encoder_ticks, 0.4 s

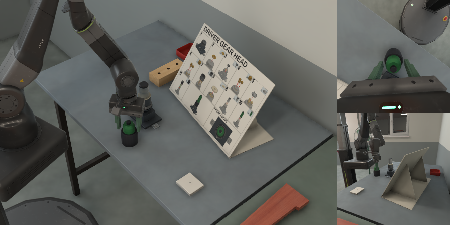R joints 37 39 111 0 29 -60, 317 -274 852, 0 0 -100, -39 92 0, 60. Torso joints 470. Base. Camera -607 -1080 2022, 61 42 -67, 57 -82 0
2468,2497,3311,2053,2382,1364,60,470,0,0,2048

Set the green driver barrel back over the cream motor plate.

2469,2501,3311,2054,2377,1362,30,470,0,0,2048
